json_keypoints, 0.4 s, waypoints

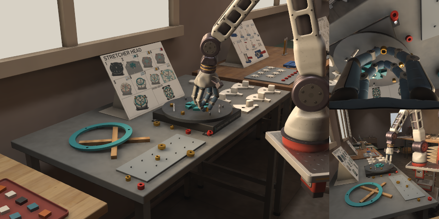R 620 -214 94, 5 -16 -99, 92 40 -2, 10, tips 18 -14 146, 18 12 146, -18 5 146, -18 -6 146. Base. Camera 954 1147 584, -12 -93 -34, -99 14 -2
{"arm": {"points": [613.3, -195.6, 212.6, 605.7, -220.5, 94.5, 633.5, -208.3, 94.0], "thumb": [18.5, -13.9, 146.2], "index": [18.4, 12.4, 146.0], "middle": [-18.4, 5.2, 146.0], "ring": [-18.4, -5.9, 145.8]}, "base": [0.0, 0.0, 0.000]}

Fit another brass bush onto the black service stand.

{"arm": {"points": [594.8, -216.6, 206.5, 591.3, -239.9, 88.4, 609.6, -232.0, 88.0], "thumb": [18.5, -4.4, 142.4], "index": [18.4, -2.3, 140.1], "middle": [-18.4, -8.7, 139.1], "ring": [-18.4, 7.9, 139.0]}, "base": [0.1, 0.1, 0.000]}
